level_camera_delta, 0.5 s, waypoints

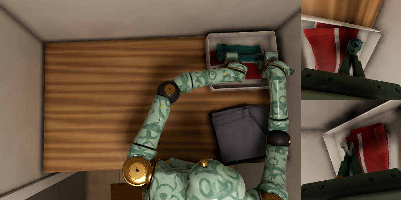R 541 1113 356, 15 83 53, 2 54 -84, 9. L 366 1114 355, 10 84 53, -4 -53 84, 10. Base. Camera 2025, 0 99 14, 100 0 0

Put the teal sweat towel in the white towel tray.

R500540471484499499496 L502543470484500499496 B500500500
